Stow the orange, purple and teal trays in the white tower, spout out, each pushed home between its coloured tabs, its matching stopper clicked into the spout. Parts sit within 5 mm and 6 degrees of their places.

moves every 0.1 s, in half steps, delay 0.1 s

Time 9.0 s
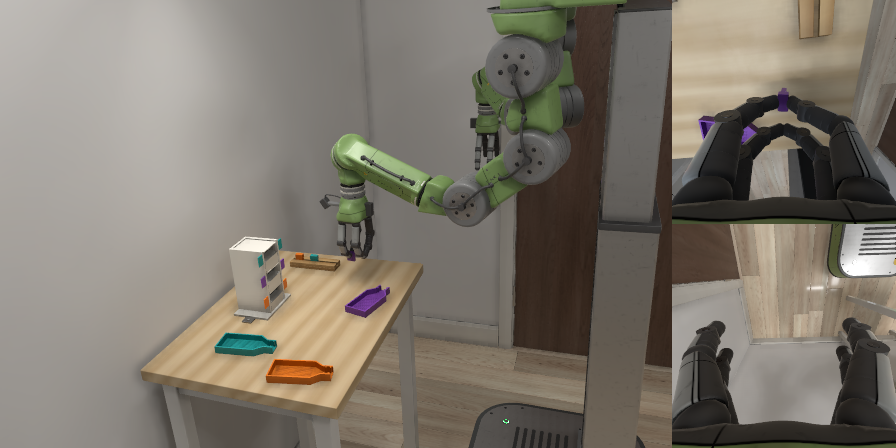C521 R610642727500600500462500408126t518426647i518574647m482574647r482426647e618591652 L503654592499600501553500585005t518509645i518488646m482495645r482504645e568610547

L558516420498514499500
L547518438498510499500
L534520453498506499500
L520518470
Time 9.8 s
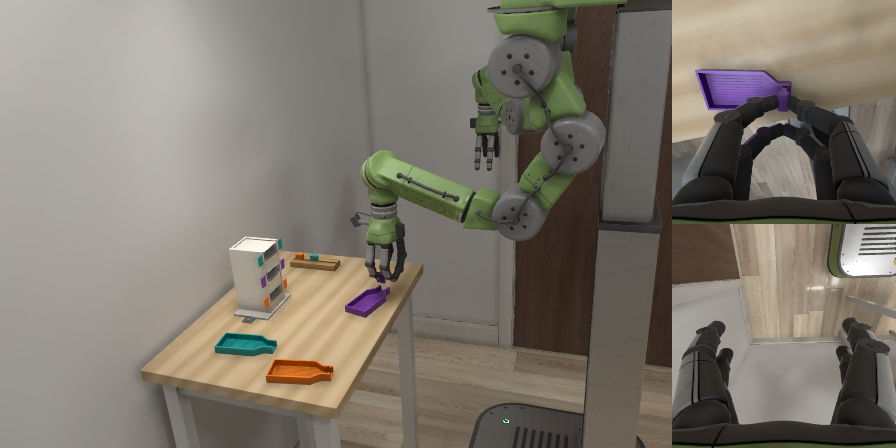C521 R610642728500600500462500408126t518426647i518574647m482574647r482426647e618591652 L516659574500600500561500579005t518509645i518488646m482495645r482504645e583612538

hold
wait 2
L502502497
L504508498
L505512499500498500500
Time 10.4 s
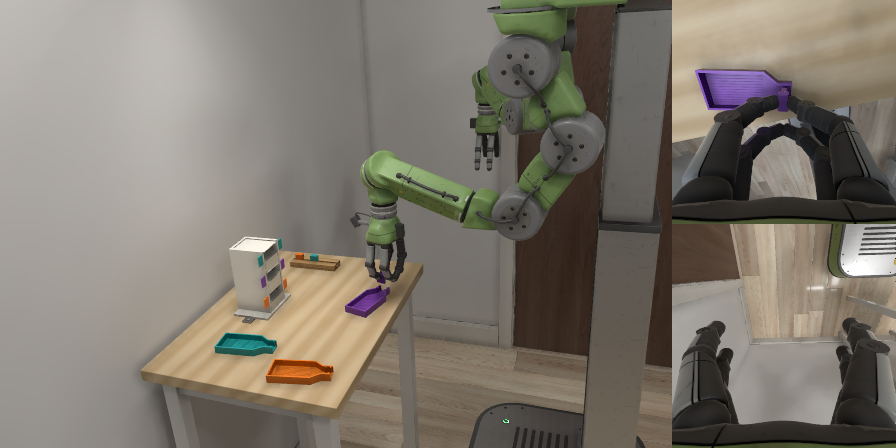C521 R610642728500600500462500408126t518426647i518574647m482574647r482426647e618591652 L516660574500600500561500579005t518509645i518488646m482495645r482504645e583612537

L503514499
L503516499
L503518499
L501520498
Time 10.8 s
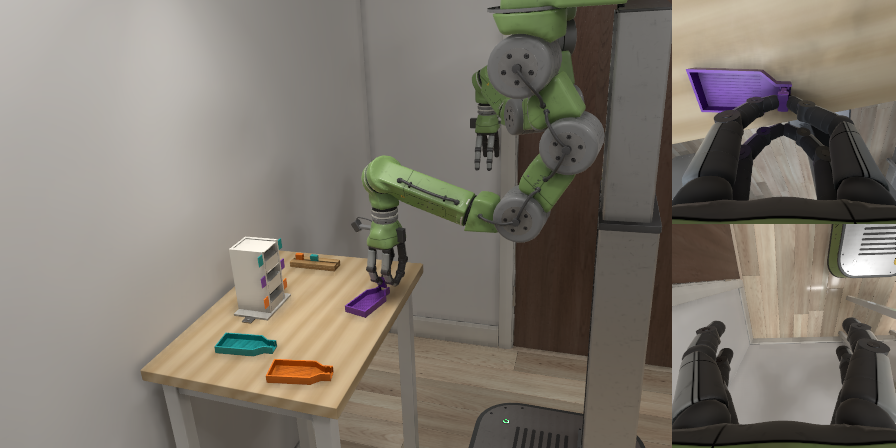C521 R610642728500600500462500408126t518426647i518574647m482574647r482426647e618591652 L517664574500600500560500580005t518509645i518488646m482495645r482504645e583614537

L502522497
L502524497
L506530494
L509532494
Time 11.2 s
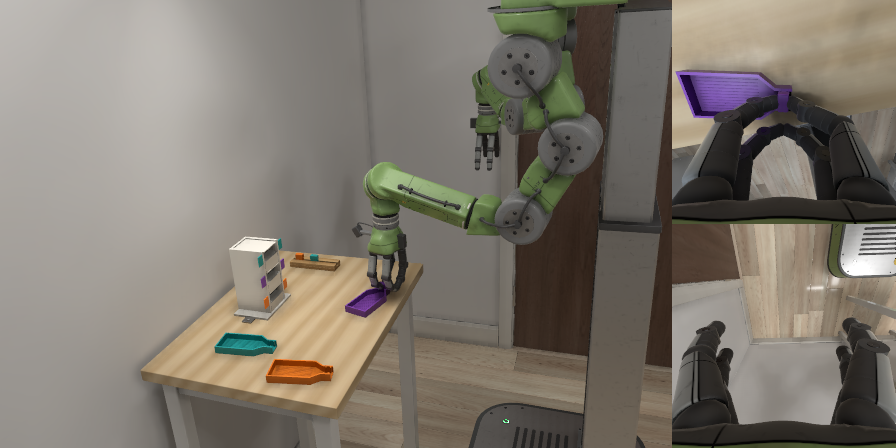C521 R610642727500600500462500408126t518426647i518574647m482574647r482426647e618591652 L517666574498600500561501580005t518509645i518488646m482495645r482504645e584614537

L507534492
hold
Li500551457
L504526493
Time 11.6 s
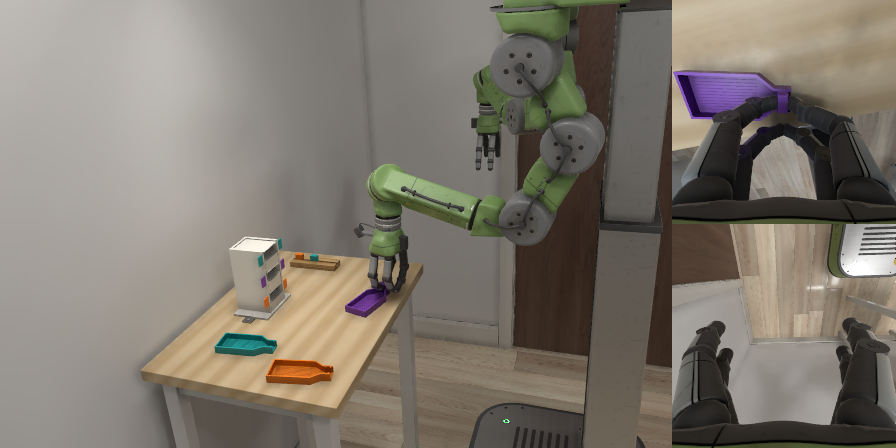C521 R611642727500600500462500408126t518426647i518574647m482574647r482426647e618591652 L517667574497600501561501580004t518508645i518488645m482495645r482504645e585615536

L503518495
L500504496
L500492496
L499486497
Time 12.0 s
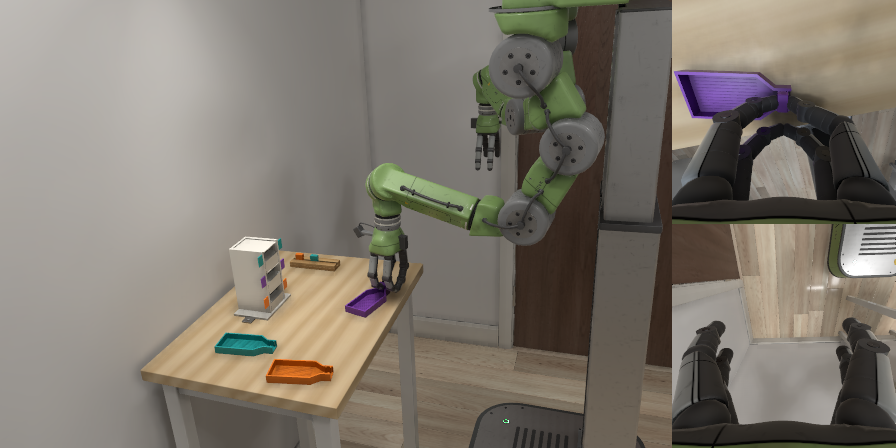C521 R610642727500600500462500408126t518426647i518574647m482574647r482426647e618591652 L517666574499600500561501580005t518509645i518488645m482495645r482504645e584614537

L500484500
L501490498
hold
hold
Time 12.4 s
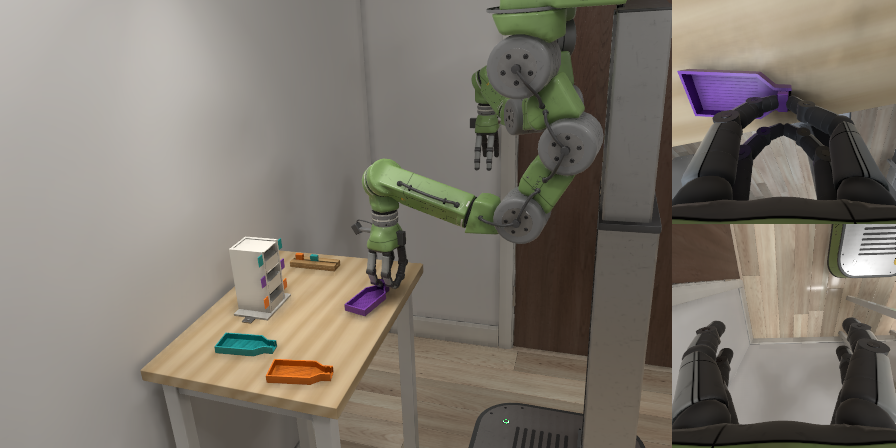C521 R610642728500600500462500408126t518426647i518574647m482574647r482426647e618591652 L517664574500600500561500580005t518508645i518488646m482495645r482504645e583614537

L501498498
hold
hold
L501504498
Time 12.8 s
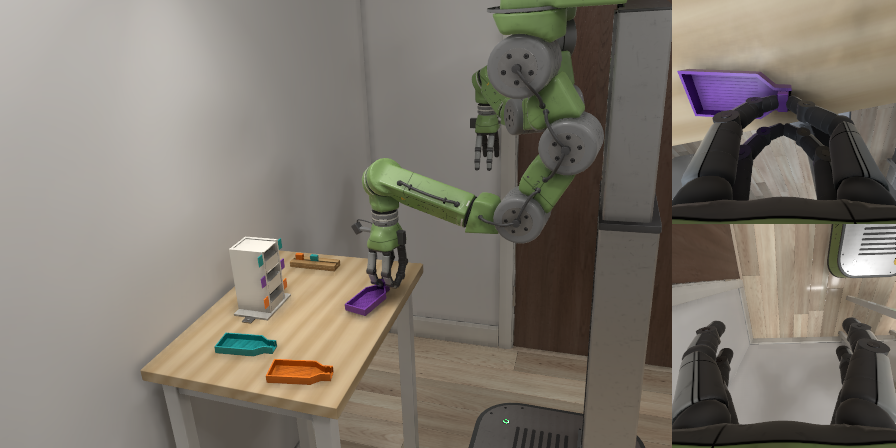C521 R610642728500600500462500408126t518426647i518574647m482574647r482426647e618591652 L517664574500600500560500580005t518508645i518488646m482495645r482504645e583613537

L501510498t500471481i500543470m500538470r500462470
L501512498t500489495i500517493m500515492r500485492
L501512498t500501500i500500501m500500501r500500501
L501508498t500501500i500499500m500499500r500501500
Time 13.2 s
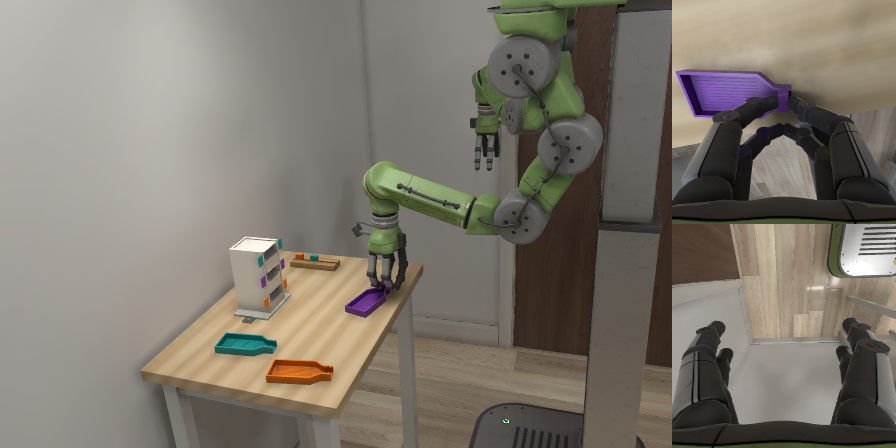C521 R610642727500600500462500408126t518426647i518574647m482574647r482426647e618591652 L517666574500600500560500580008t518511646i518487647m482494646r482506646e583614537

L502506497t500501500i500499500m500499500r500501500
Lt500501499i500499499m500499499r500501499
Lt500505500i500495500m500494500r500506500
Lt500507500i500494499m500491500r500509500
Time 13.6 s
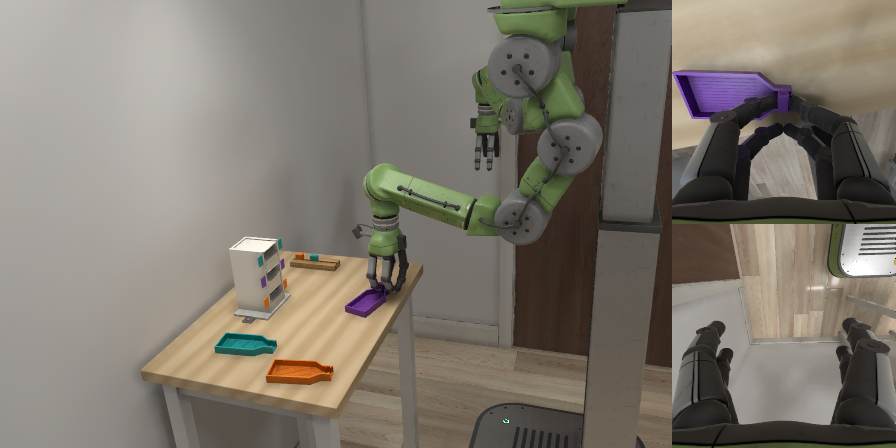C521 R610642728500600500462500408126t518426647i518574647m482574647r482426647e618591652 L517667574500600500561500580013t518513645i518485646m482491645r482508645e584614537

Lt500506501i500495500r500509501
Li500498500m500494501r500507501
L501494498t500502501m500495501r500505501
L501488498
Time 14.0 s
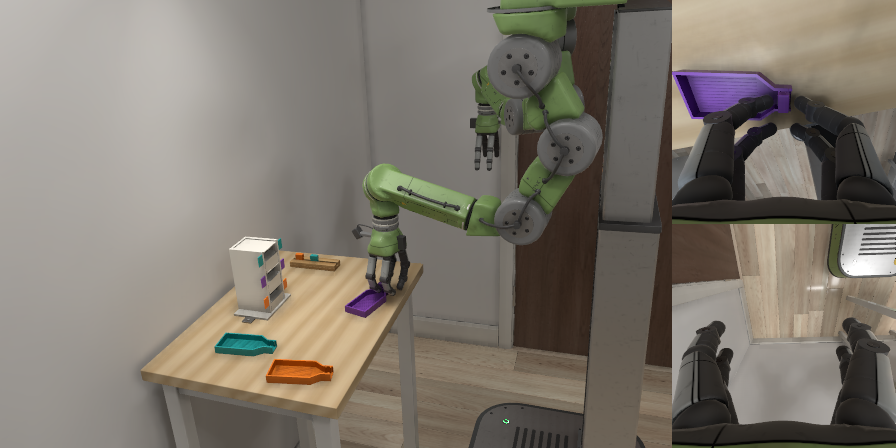C521 R610642727500600500462500408126t518426647i518574647m482574647r482426647e618591652 L517666574500600500560500580023t518519646i518480646m482483646r482518646e584614537

L499478502r500502500
L494470506500498500500
L481466519500496500500m500499500r500501500
L467468536500494500500
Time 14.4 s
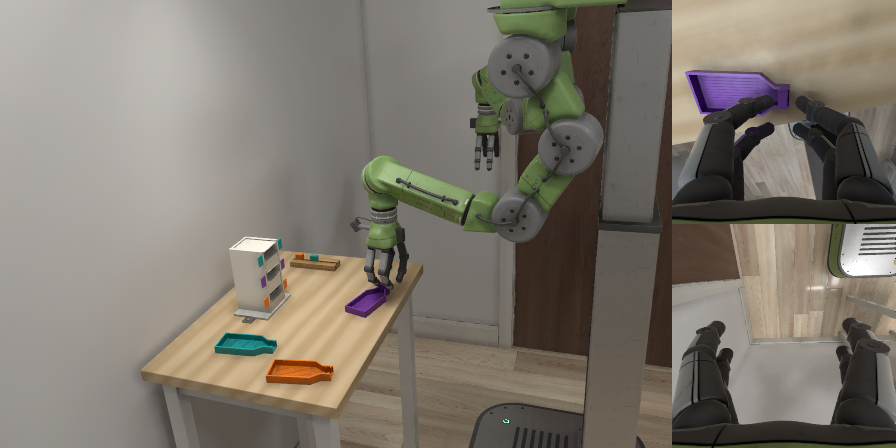C521 R610642727500600500462500408126t518426647i518574647m482574647r482426647e618591652 L515661576500600500559500581024t518520647i518480646m482481646r482519647e581613539

L452474553500492500500
L439478566500490500500
L435482573502488501500
L435484573502488501500
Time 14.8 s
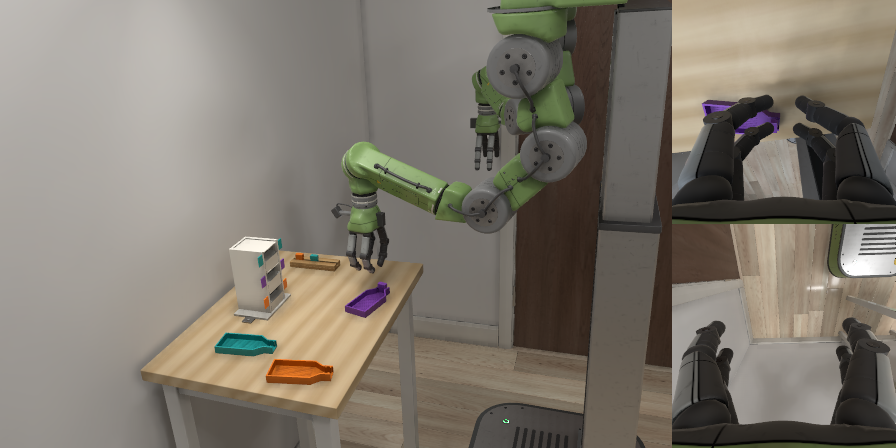C521 R610642728500600500462500408126t518426647i518574647m482574647r482426647e618591652 L501656592500600499552500585024t518520647i518480646m482480647r482520647e565610549

L435488573502488501500
L433492572502488501500
L432496573502488501500
L433498572502488501500
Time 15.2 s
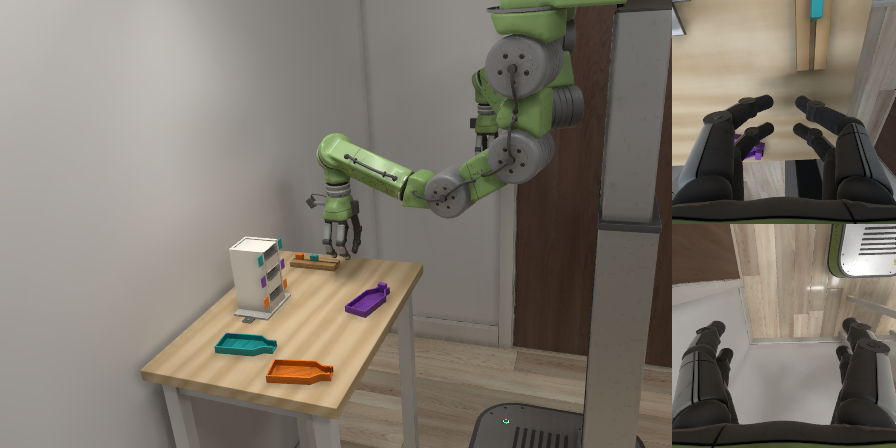C521 R610642728500600500462500408126t518426647i518574647m482574647r482426647e618591652 L488654606501600499545501589024t518520647i518480646m482480647r482520647e549604562

L439500566503490502500
L447500557503492502500
L464500539501494503500
L480500521501496503500
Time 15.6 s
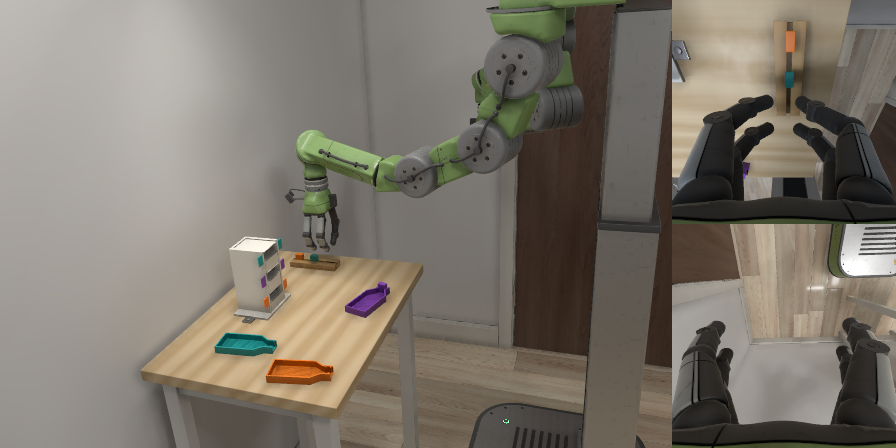C521 R610642728500600500462500408126t518426647i518574647m482574647r482426647e618591652 L477655619501600499540501592024t518520647i518480646m482480647r482520647e537596572

L493500508503498502500
hold
hold
hold
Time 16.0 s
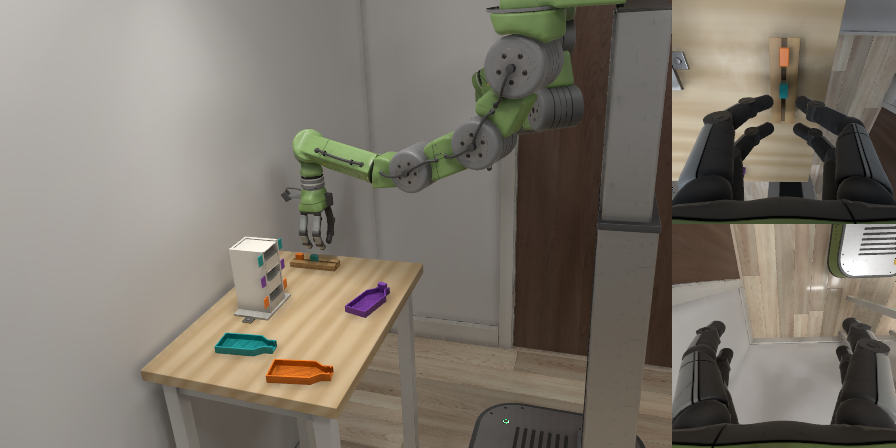C521 R610642727500600500462500408126t518426647i518574647m482574647r482426647e618591652 L476655620500600500539500592024t518520647i518480646m482480647r482520647e537596573

hold
L499508497
L499516497
L499528497
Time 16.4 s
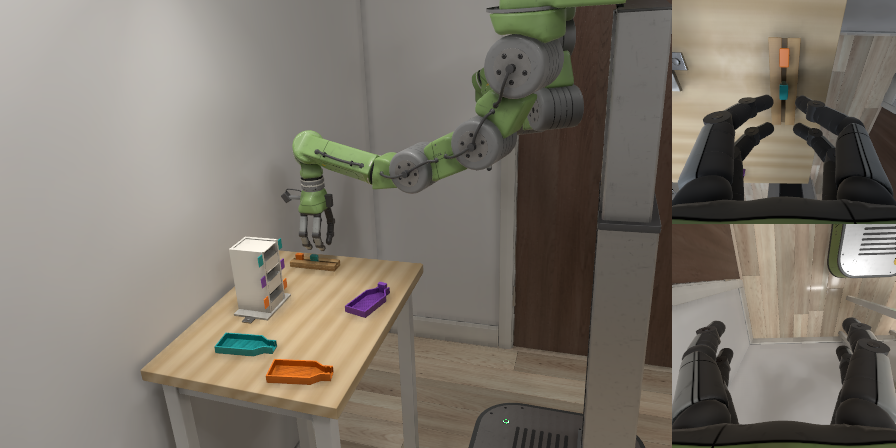C521 R610642728500600500462500408126t518426647i518574647m482574647r482426647e618591652 L475657620500600500539500592024t518520647i518480646m482480647r482520647e537596573

L499534497
L501534498
L501526498t500497500i500502500m500503500r500497500
L502516497t500495500i500504500m500505500r500495500
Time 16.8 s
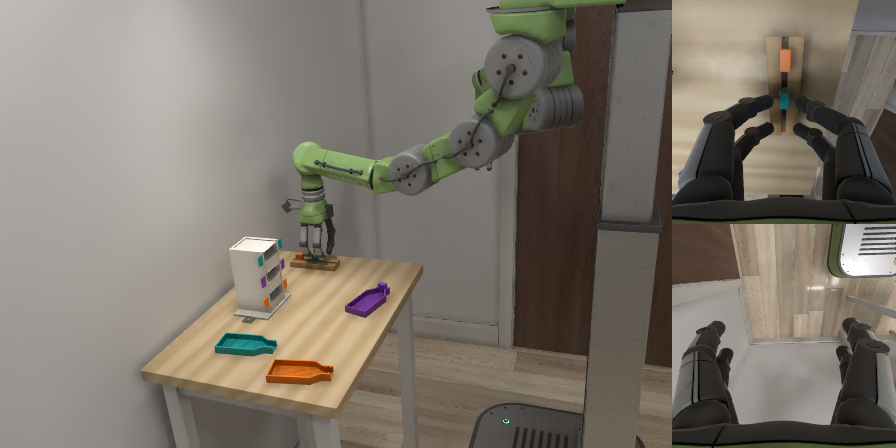C521 R610642728500600500462500408126t518426647i518574647m482574647r482426647e618591652 L475664621500600500539500592023t518519647i518481646m482481646r482519647e536597573

L502506497t500495500r500495500
Lt500495500i500504500m500505500r500495500
Lt500495500i500504500m500505500r500495500
Lt500495500i500504500m500505500r500495500
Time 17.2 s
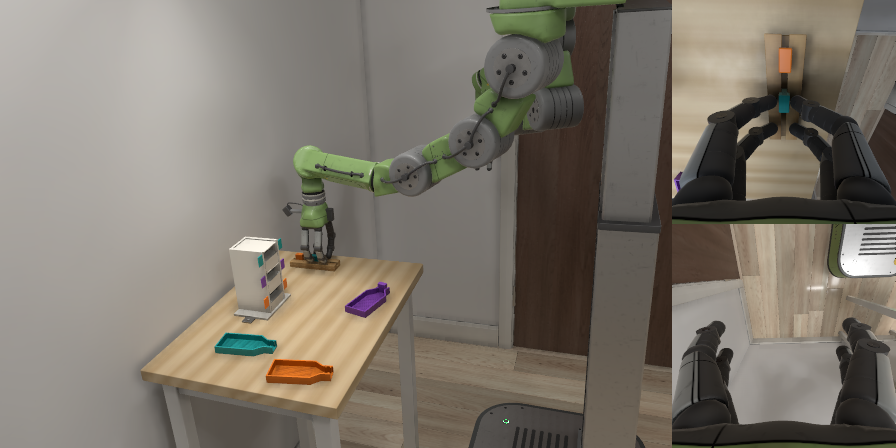C521 R610642728500600500462500408126t518426647i518574647m482574647r482426647e618591652 L475665620500600500539500592011t518512647i518485646m482487647r482512647e536598573

Lt500495500i500504500m500505500r500495500
Lt500500499i500499500m500505500r500495500
Lt500501499m500505500r500495500
Lm500505500r500495500
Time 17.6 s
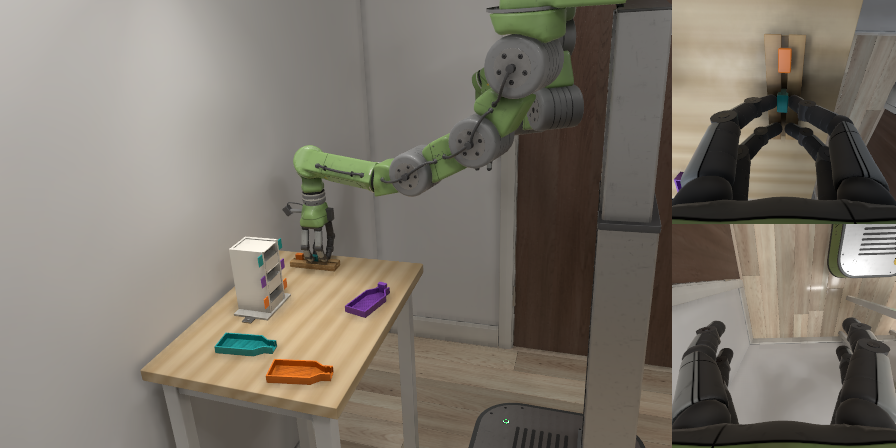C521 R610642728500600500462500408126t518426647i518574647m482574647r482426647e618591652 L475665620500600500539500592011t518512647i518485647m482492647r482508647e536598573

L501492498t500483493i500524490m500520489r500480489
L500484496t500469482i500542473m500538471r500462471
L503472488500494500500t500461471i500551456m500547453r500453452
L507466474500486500500m500546455r500454455
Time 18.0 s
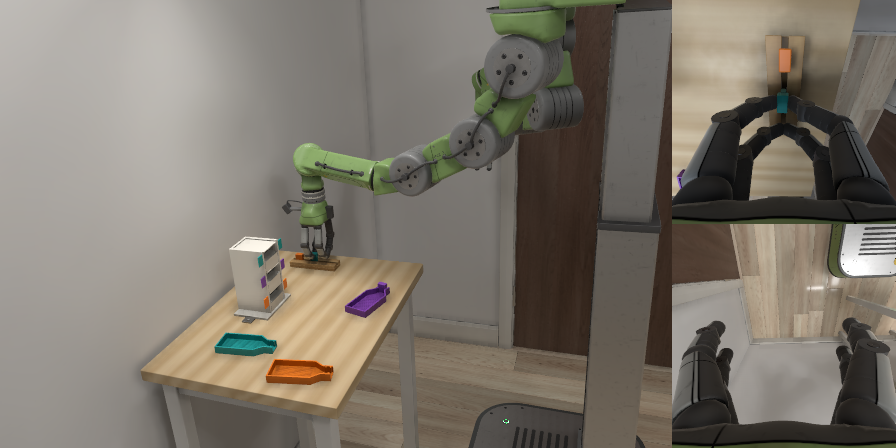C521 R610642728500600500462500408126t518426647i518574647m482574647r482426647e618591652 L475662620500600500537500593005t518508645i518487646m482495645r482504645e537598572

L512468449500472500500t500463472
L518474424498456499500t500464473m500545457
L521482403498444499500
L523488392500438500500
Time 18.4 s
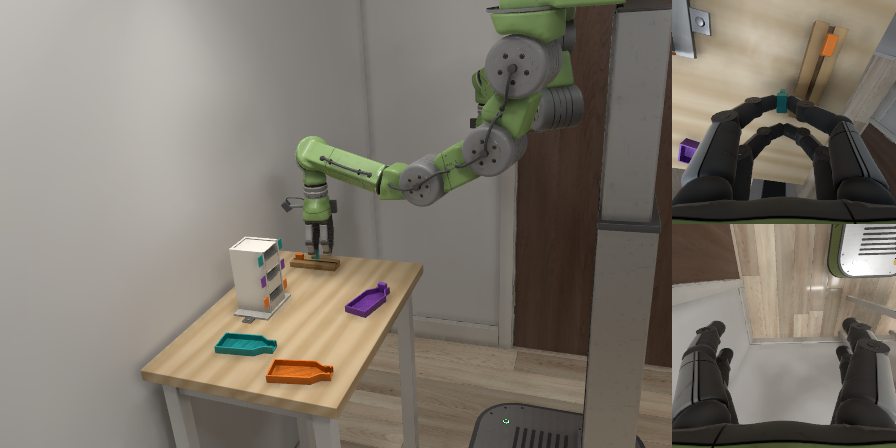C521 R610642728500600500462500408126t518426647i518574647m482574647r482426647e618591652 L479656602499600500502500600005t518508645i518487646m482496645r482504645e543603563

L523492390500434500500
L518492389499434497500
L503496392499438497500
L486500396498442499500
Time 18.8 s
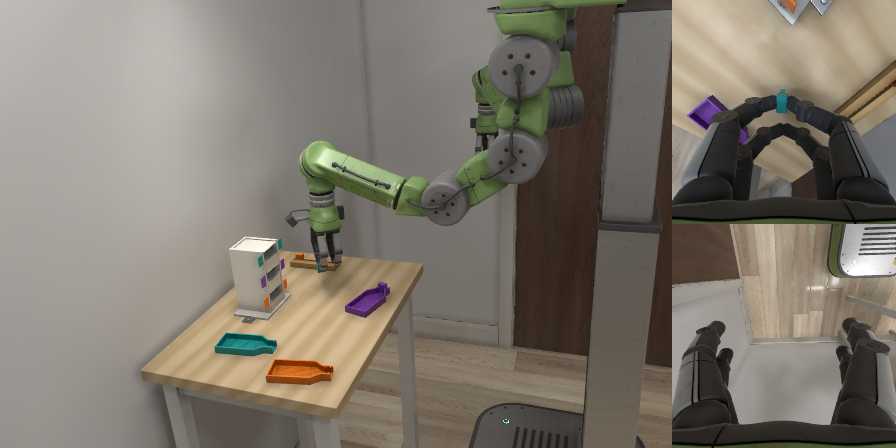C521 R610642727500600500462500408126t518426647i518574647m482574647r482426647e618591652 L481654579499600501456499590005t518508645i518487646m482496645r482504645e551609551

L465502399497446498500
L450504402498448499500
L442504404498450499500
L442506404498450499500
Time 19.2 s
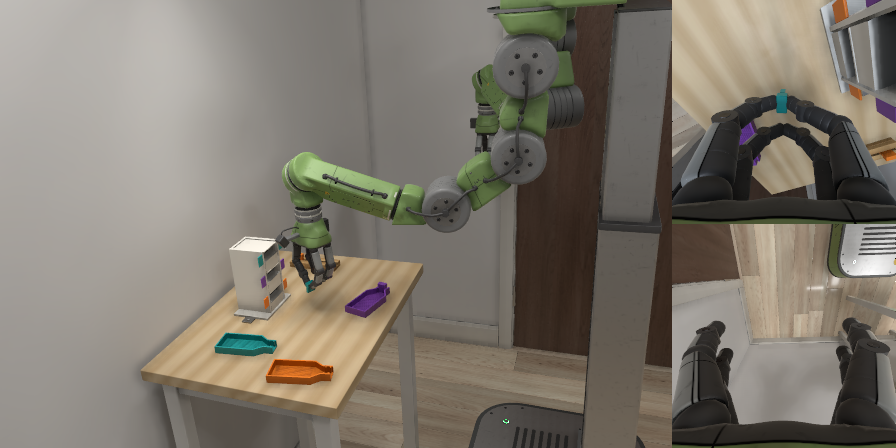C521 R610642728500600500462500408126t518426647i518574647m482574647r482426647e618591652 L472655561500600500429500570005t518508645i518487646m482496645r482504645e545608545

L440504403499450502500
L442504406499452502500
L445506410499456502500
L450508416499462502500
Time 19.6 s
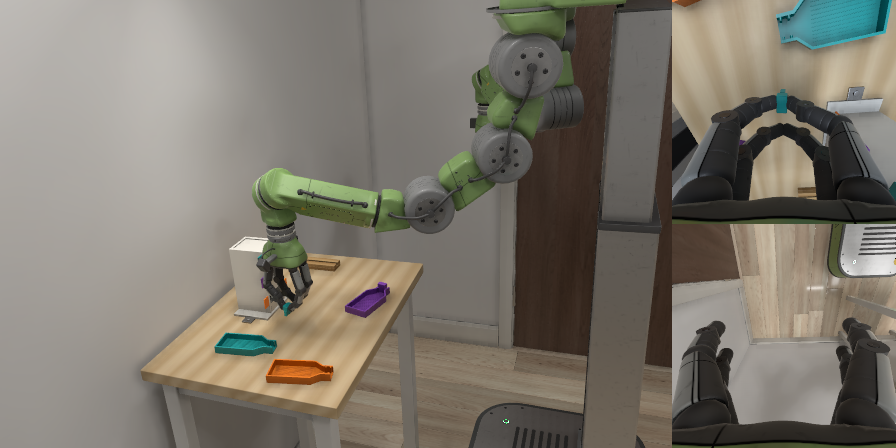C521 R610641727500600500462500408126t518426647i518574647m482574647r482426647e618591652 L457657538501600500407500537005t518508645i518487646m482496645r482504645e535604538

L463512433499472502500
L478516452499482502500
L489514472499492502500
L496508488
